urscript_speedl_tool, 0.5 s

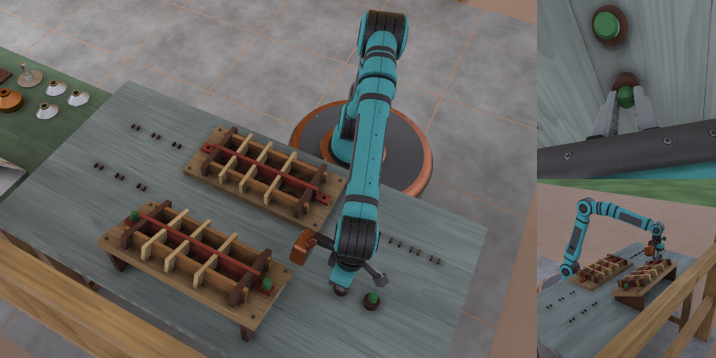R 180 1130 503, 0 100 0, -48 0 -88, 20. Camera 1175, 0 81 59, 100 0 0

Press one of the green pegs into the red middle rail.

speedl(in_tool([-0.090, -0.129, -0.112, 0.00, 0.00, 0.00]), a=5)
rq_move(254)
